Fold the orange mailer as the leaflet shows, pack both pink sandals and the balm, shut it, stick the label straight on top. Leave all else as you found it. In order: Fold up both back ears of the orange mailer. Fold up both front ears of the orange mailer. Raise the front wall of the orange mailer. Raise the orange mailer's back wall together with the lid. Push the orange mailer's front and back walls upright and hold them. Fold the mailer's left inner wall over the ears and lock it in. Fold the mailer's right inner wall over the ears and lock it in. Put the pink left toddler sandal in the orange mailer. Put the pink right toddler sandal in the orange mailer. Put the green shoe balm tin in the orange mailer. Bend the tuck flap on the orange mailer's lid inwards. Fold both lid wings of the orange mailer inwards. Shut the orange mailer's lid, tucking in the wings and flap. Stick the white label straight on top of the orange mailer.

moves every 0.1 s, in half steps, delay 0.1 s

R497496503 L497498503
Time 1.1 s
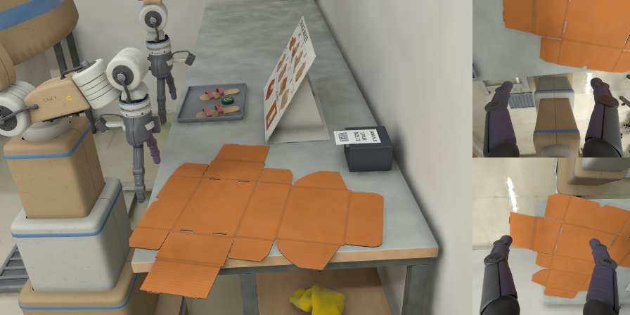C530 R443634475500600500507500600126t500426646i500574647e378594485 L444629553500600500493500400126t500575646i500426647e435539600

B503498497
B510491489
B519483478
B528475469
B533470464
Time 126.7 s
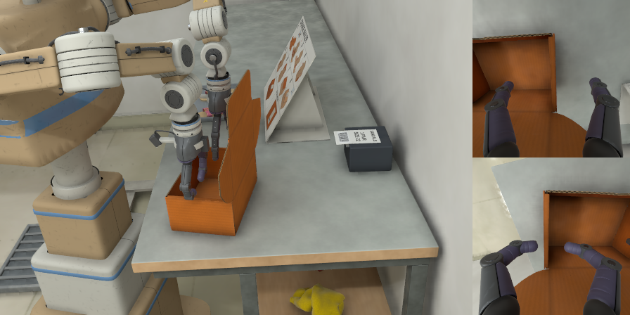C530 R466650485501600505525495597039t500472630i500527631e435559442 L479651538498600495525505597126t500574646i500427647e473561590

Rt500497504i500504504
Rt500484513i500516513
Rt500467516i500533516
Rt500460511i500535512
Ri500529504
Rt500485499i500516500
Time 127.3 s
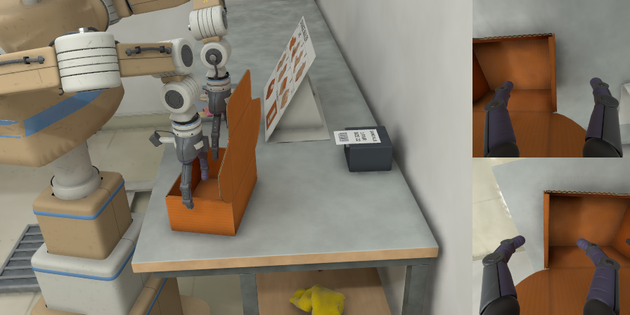C530 R466650485501600505525495597101t500440647i500558647e435559442 L479651538498600495525505597126t500574646i500427647e473561590

hold
hold
R487478502t500503500i500497500 L485480507t500497500i500504500
R476460499501500499500t500513500i500488500 L474466519499504499500t500488500i500512500e496466524
R466454484513500493500 L475470553498512496500i500512500e496462551
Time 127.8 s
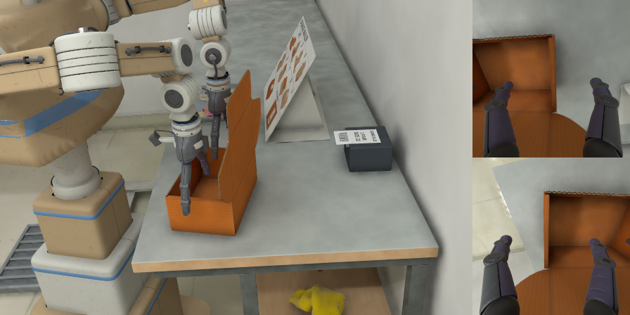C530 R465649485501600505525495597126t500426646i500573647e435559442 L478650538498600495525505597126t500574646i500428647e473560591

R461460469524498489500t500510499i500490499 L484484584498520496500t500490500i500511500
R463470457531498488500t500506499i500491499 L488494597498526496500t500493500i500511500
R469480454531498488500t500505500i500490500 L491500599498528496500t500494500i500504500
R469486451531498488500t500505500i500489500 L489502602498528496500t500495500i500504500
R468486453532498486500t500506500i500488500 L487504604498528496500t500496500i500500499
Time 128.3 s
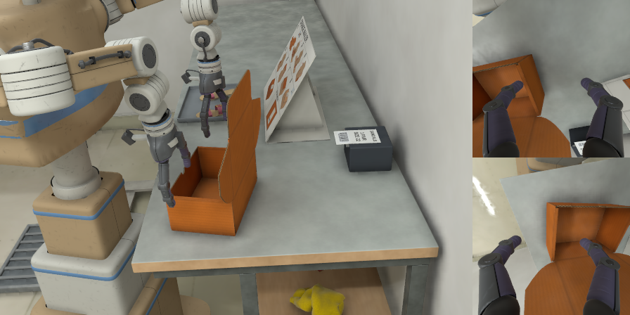C530 R457640477511596524523474594097t500442646i500556647e421558417 L474646559501600493543506590096t500558647i500445647e471555613

R466486454531498485500t500508500i500489500 L486504602498526496500t500497501i500515500e463510600
R469486454529498486500t500508500i500488500 L487504604498526496500t500500499i500503500e452510603
R475488462524498489500t500508500i500488500 L488506599497526494500t500498499e442514599
R481490474518498492500t500507500i500488500 L488506599498528493500e433530597
R490494485511500494500t500508500i500488500 L486508602500528494500
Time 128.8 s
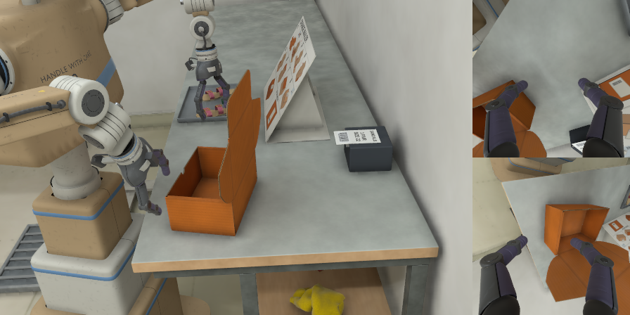C530 R449637466521585549516448584069t500453646i500538647e394566396 L471648586504599489564506577086t500554646i500451647e459557642

R496496496504500498500t500508500i500495500 L487510601498526496500
Rt500511500i500494500 L489514602498526496500
Rt500512500i500496500 L488516599500526494500
Rt500508500i500499500 L487516601498528493500
Rt500507498i500486496 L486516599498528493500
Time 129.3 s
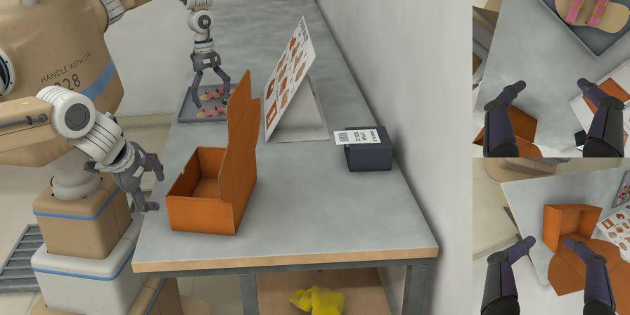C530 R448636464523582553514443581043t500467646i500527647e389568394 L468651612505599486581504558087t500552646i500449647e435569664

Rt500504500i500499500 L487518598498526493500
Rt500509498i500487496 L487518595500526494500e433516519
Rt500501501i500505501 L489512578501522496500e455502510
Ri500505501 L492508561501518496500e472496506
L495504531
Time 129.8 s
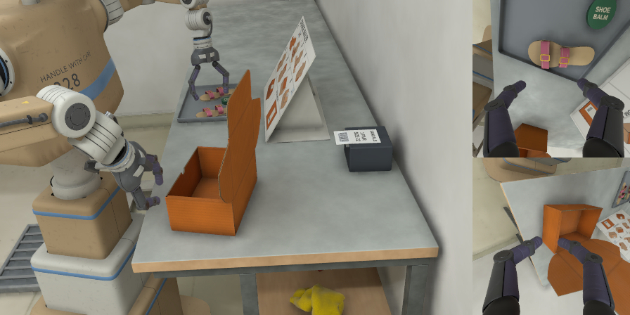C530 R448636464523582553515443581023t500478645i500518644e389568394 L465656638506598482593501538087t500552646i500449647e414576671

L497498509
hold
hold
hold
L499498499
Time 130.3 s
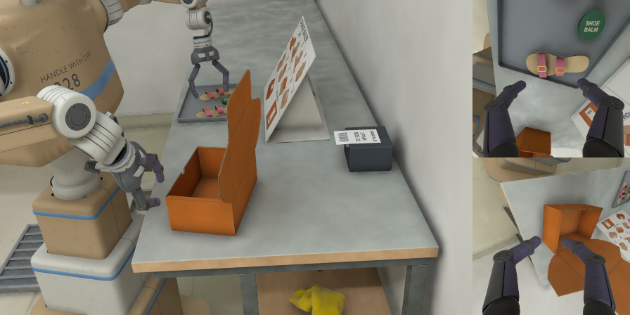C530 R448636464523582553515443581033t500475646i500525646e389568394 L465657642507598482594500534087t500552646i500449647e412576672

R497498497
hold
hold
hold
L499514499t500496500i500505500
L497532497
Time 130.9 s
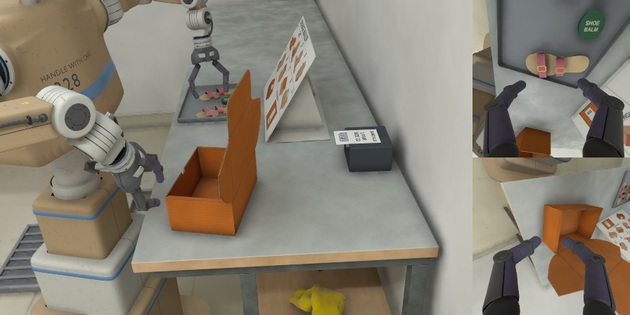C530 R448636464523582553515443581033t500475646i500525646e389568394 L465657642507598482594500534087t500552646i500449647e412576672

L498540496i500505500
L498540496t500497500i500505500
L497538497i500505500
L496534499t500498500i500505500
L497528500t500497500i500505500
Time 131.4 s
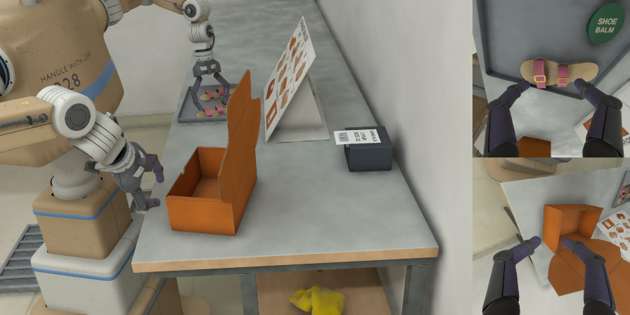C530 R448636464523582553515443581033t500475646i500525646e389568394 L465669641506598482594500534074t500547646i500457647e415576671

L497518500t500497500i500505500
L499508499t500496500i500505500
Lt500495500i500505500
Lt500495500i500505500
Lt500495500i500505500
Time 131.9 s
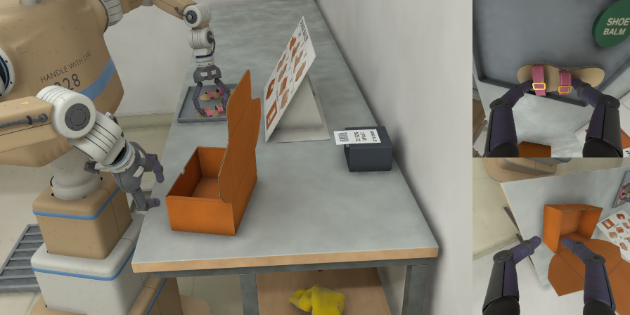C530 R448636464523582553515443581033t500475646i500525646e389568394 L465672641506598482594500534061t500541646i500463647e417576671

Lt500495500i500505500
Lt500495500i500505500
Lt500495500i500505500
Lt500499500i500502500
L497498500t500496499i500508498
Lt500492499i500514497
Lt500490498i500516496
Lt500489498i500516496
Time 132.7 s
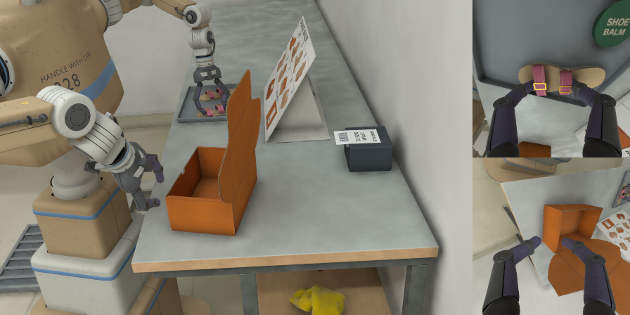C530 R448636464523582553515443581033t500475646i500525646e389568394 L465672641507598482594500534049t500534646i500469646e417576671

hold
hold
L499496499
L500494497
hold
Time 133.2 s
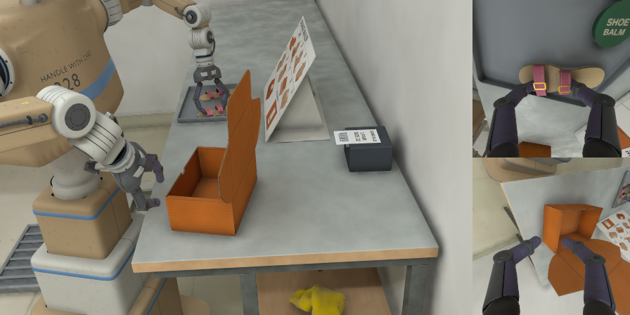C530 R448636464523582553515443581033t500475646i500525646e389568394 L465672641507598482594500534046t500533645i500470646e417576671

hold
hold
L499486499
L497468497500498500500
L497438492
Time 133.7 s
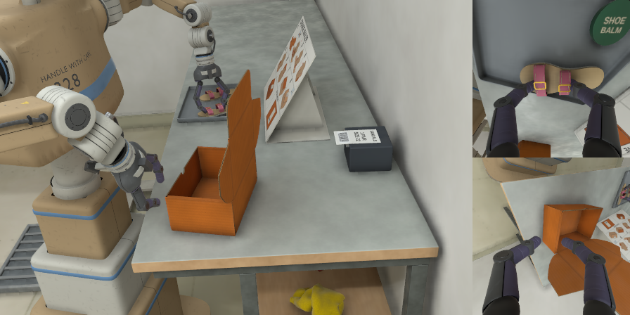C530 R448636464523582553515443581033t500475646i500525646e389568394 L465670641507598482594500534045t500533645i500471646e417576671

L499416480500496500500
L503426450501490501500
L506450418500482503500
L510468399500480503500
R499500499 L510474396500480503500
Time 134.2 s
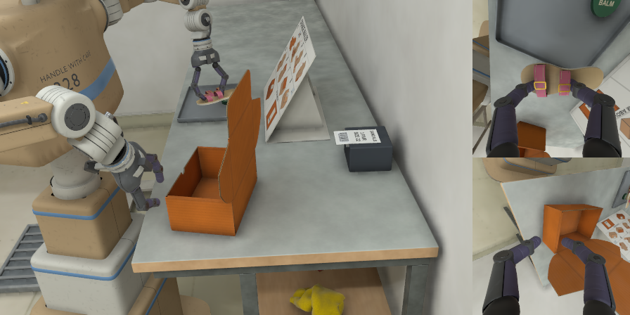C530 R448636464523582553515443581033t500475646i500525646e389568394 L467655628508598483590500544045t500532645i500471646e418574671

L509476395501478501500
L507478397501478501500e598474452
L507478397500478503500e603466438
L510478394500476503500
L509484395500476503500
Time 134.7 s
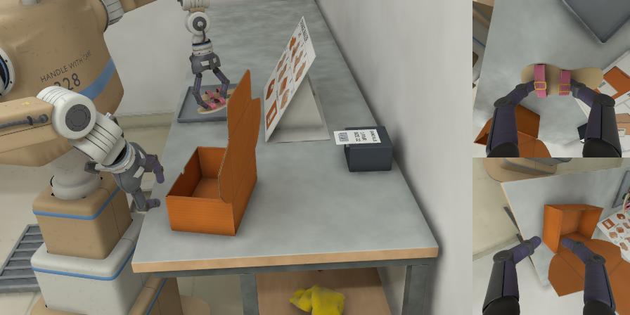C530 R448636464523582553515443581033t500475646i500525646e389568394 L470649600509599487580500561045t500532645i500471646e443568659

L509488395499478501500e588466399
L509488395499478501500e576462390
L510488394500476500500e568472382
L509488395501476501500e555482381
L508488392500478503500e541478381
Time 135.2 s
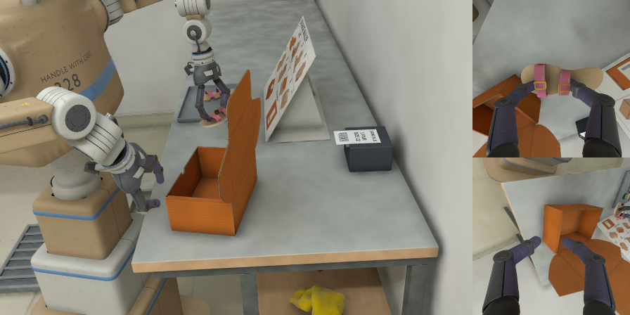C530 R448636464523582553515443581033t500475646i500525646e389568394 L473647572511599490565500576044t500532645i500471646e466560632

L510490394499478501500e525472380
L511494395500478500500e515480379
L511494398500478500500
L511494398500478500500
L511496398499478501500
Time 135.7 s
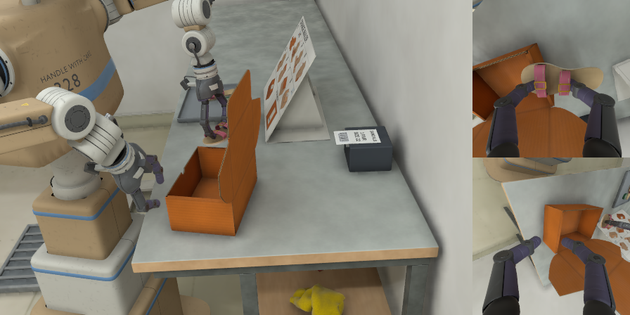C530 R448636463523582553515443581033t500475646i500525646e389568394 L476645544511599494548500588044t500532645i500471646e473554600

L510498399499478501500e480498393
L511496398500478500500e469494388
L512494401500480500500e462502392
L511496419500482500500
L507496440499486499500
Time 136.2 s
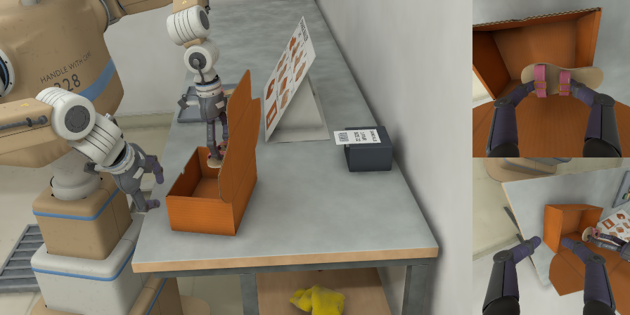C530 R448636463523582553515443581033t500475646i500525646e389568394 L479645516510599497529500596044t500532645i500471646e466555570

R499496504 L503496470
L501496493499498499500
hold
hold
hold
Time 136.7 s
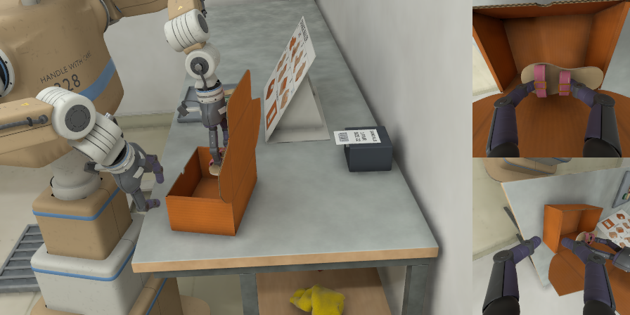C530 R448636464523582553514443581033t500475646i500525646e389568394 L481645510510599497525500597044t500532645i500471646e462556561

hold
L497498506
hold
hold
hold
L502516504
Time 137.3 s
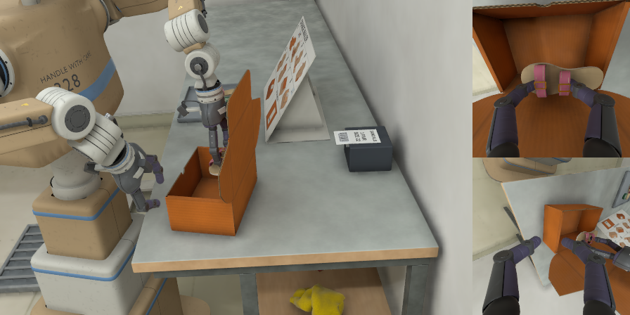C530 R448636463523582553515443581033t500475646i500525646e389568394 L480645510510599497525500597044t500532645i500471646e462556562

L506538506
L507560504
L506574503500498500500
L503584503
L500578503
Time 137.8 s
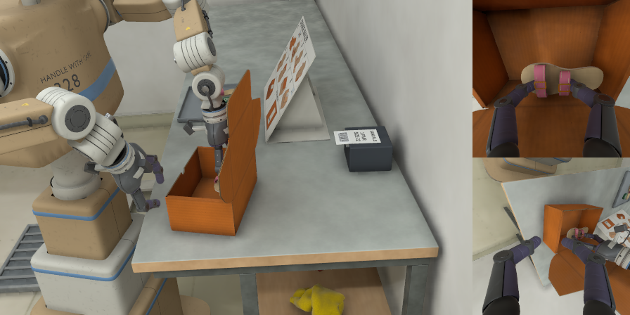C530 R448636463523582553515443581033t500475646i500525646e389568394 L482660510510600498524500597044t500532645i500471646e463565560

L497556503
L497532503
L499514501i500513498
L497508503
hold
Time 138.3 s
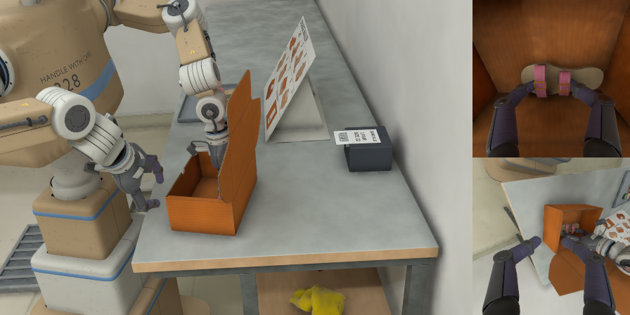C530 R448636463523582553514443581033t500475646i500525646e389568394 L482672510510599498524500597044t500532645i500471646e461575558

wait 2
Lt500496499i500507498
Lt500501500i500499500
Lt500502500i500498500
Lt500504500i500496500
Lt500510500i500488500
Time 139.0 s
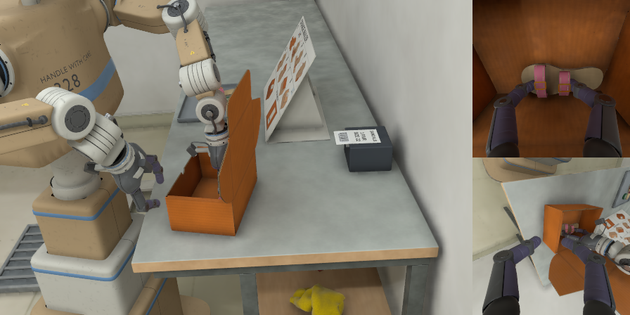C530 R448636463523582553515443581033t500475646i500525646e389568394 L482672510510599498524500597048t500534645i500469647e461576558

Lt500521500i500477499
Lt500516500i500481499
Lt500507501i500490500
Lt500499500
hold
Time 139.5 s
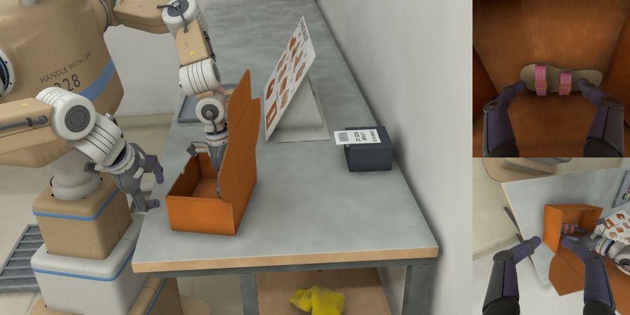C530 R448636463523582553515443581033t500475646i500525646e389568394 L482672510510599498524500597087t500552646i500449646e461576558

L497486503t500499500i500501500
L496462504
L494444506e506460506
L493438504e503456506
L490426505e503450508
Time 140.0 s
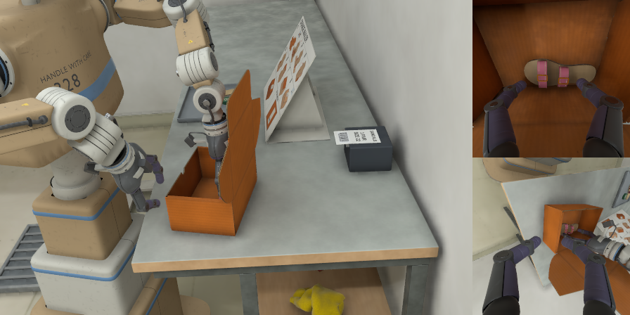C530 R448636463523582553515443581033t500475646i500525646e389568394 L482664510510599497524500597084t500551646i500450646e462571559

L489410506e499440510
L487406526500504500500
L483422556500508500500
L486450558501508501500
L492476537
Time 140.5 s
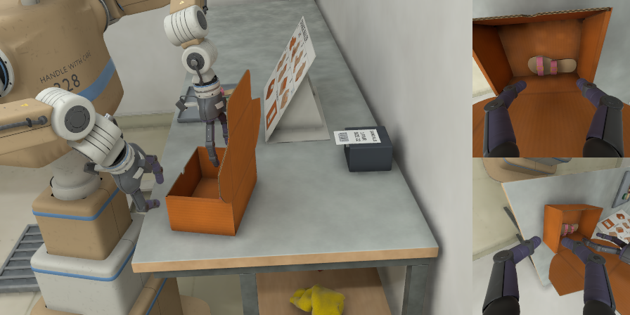C530 R448636463523582553514443581033t500475646i500525646e389568394 L479643517511599497527500596084t500551646i500450646e465555568

hold
hold
hold
hold
hold
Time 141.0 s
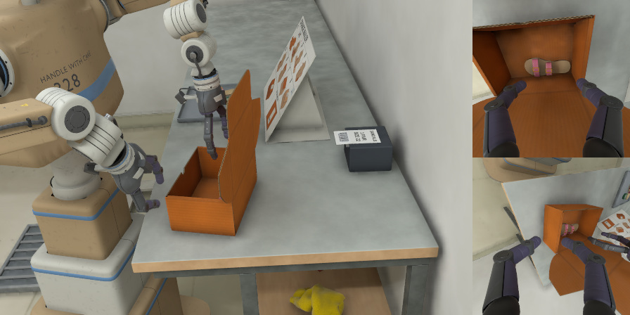C530 R448636463523582553515443581033t500475646i500525646e389568394 L478641520510599497528500596084t500551646i500450646e466553572

hold
L497500503
hold
hold
hold
L494500550499508499500t500501500i500499500
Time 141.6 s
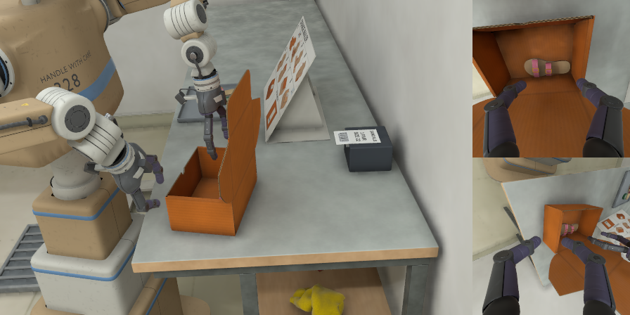C530 R448636463523582553515443581033t500475646i500525646e389568394 L478642520510599497528500596084t500551646i500450646e466553572

L487506595500516500500
L485508618499518501500
L485508615499518501500t500501500i500499500e515496603
L486508611501518501500
L485508612501518501500
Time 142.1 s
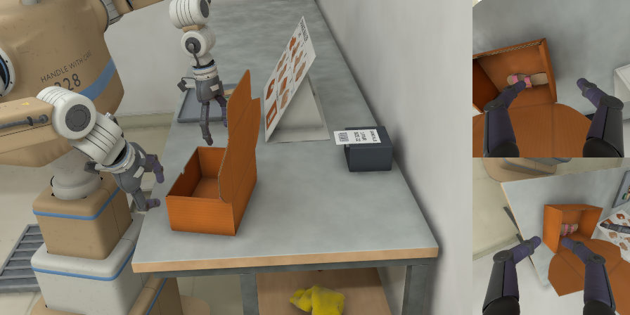C530 R448636464523582553514443581033t500475646i500525646e389568394 L476644544510599495541501591086t500552646i500449647e472552593

L486508611501518501500
L487508615501518501500
L489506613501516501500
L490504615501516501500e461508611
L490502612503518500500e451508610
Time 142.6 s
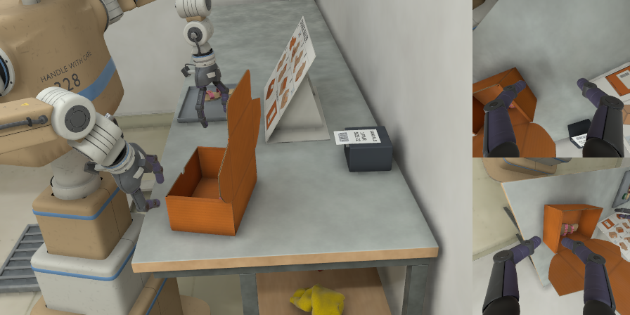C530 R448636464523582553514443581033t500475646i500525646e388568394 L473646574508599494556501583087t500552646i500449647e468554623

L490502609501518499500e439516608
L492504611500518500500
L490504612501518501500
L490504609503518500500
L492504611503518500500
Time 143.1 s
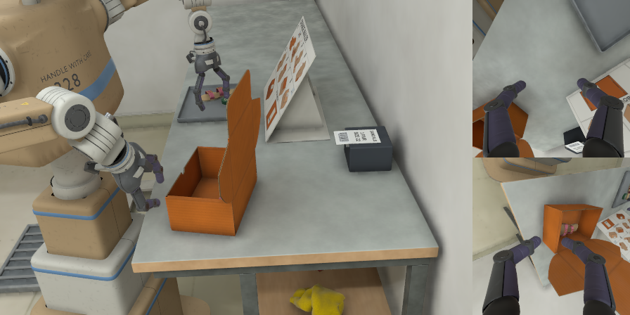C530 R448636464523582553514443581033t500475646i500525646e388568394 L470648604507599492569501572087t500552646i500449647e450560653

L490506612503516500500
L490508609503516500500
L491508591503516500500
L493506571503512500500
L495504564503510500500
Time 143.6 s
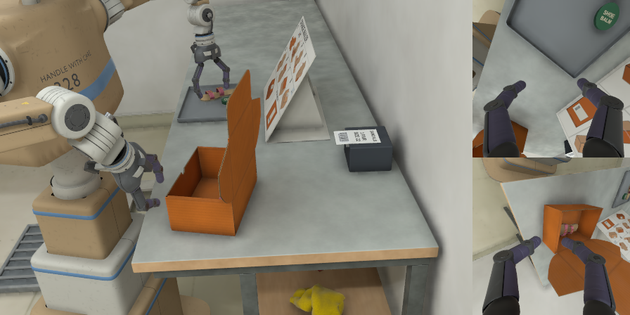C530 R448636464523582553515443581033t500475646i500525646e389568394 L468650630506599491579501561087t500552646i500449647e426572668

L494506577503512500500
L493510592501514499500e457496514
L490512604501516499500e459490511
L489510608501518499500e471488508
L492510611503518500500e485484505
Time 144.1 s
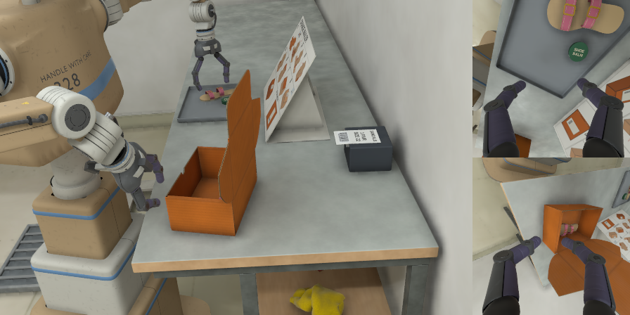C530 R448636464523582553514443581033t500475646i500525646e389568394 L466653654504599491586501551087t500552646i500449647e415574671

L493512606504518498500e497480500
L493512598503516500500e508484500
L494508577501514499500e514488497
L496504548
L498498520
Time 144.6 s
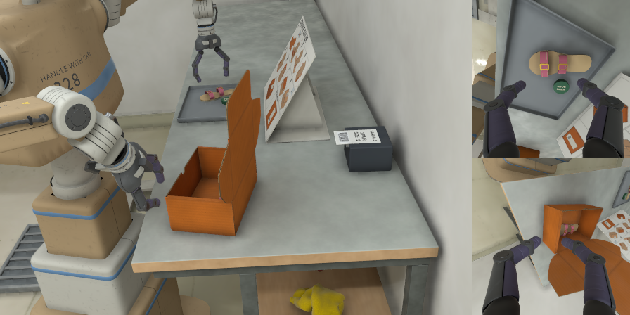C530 R448636464523582553515443581033t500475646i500525646e389568394 L465657679503600491592501538087t500552646i500449647e414570671

L497498503503502500500
hold
hold
L500514497t500494500i500505500
L500530494500498500500
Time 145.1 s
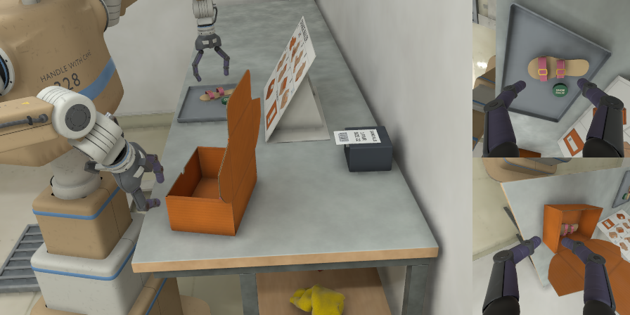C530 R448636464523582553515443581033t500475646i500525646e389568394 L465657681503600492593500537087t500552646i500449647e415569671

L501538493i500505500
L501536493i500505500
L498536496501500499500i500505500
L499534499t500504500i500505500
L499526499i500505500
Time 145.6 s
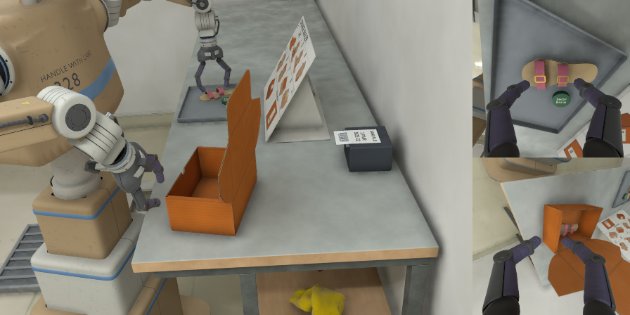C530 R448636464523582553515443581033t500475646i500525646e389568394 L465668680503600492593500538073t500546646i500457646e418571671

L497516500i500505500
L496508499i500505500
Li500505500
Li500505500
Li500505500
